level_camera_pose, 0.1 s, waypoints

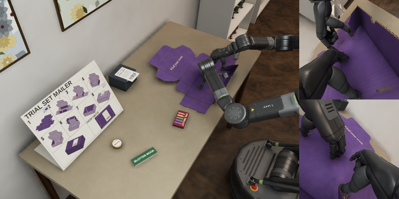R 374 1054 1261, -7 100 3, -94 -8 33, 52, tips 15 3 124, 15 96 125, 6 43 74, -10 40 66, -21 39 60. L 304 1074 1166, -14 99 9, -40 2 -92, 96, tips 15 12 122, 21 -101 125, 4 -106 125, -13 -107 122, -28 -104 102. Base. Camera 1089, 0 73 69, 100 0 0
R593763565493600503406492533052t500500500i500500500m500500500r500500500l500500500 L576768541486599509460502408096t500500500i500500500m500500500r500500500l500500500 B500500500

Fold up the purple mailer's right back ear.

R593761575487599505407486535039t500510485i500489491 L576772541487599508460502408086t504495501i501510502
